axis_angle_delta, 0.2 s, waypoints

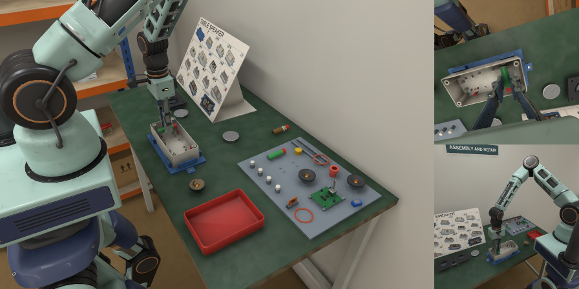R 298 304 68, 0 0 -100, -7 100 0, 17. Base. Camera 119 -537 635, 31 72 -62, 91 -42 -3

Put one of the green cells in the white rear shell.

position: 0.0 0.0 -2.8; rotation: 0.68 0.37 0.63 0.6; gripper: 0.0
base: 0.0 0.0 0.0
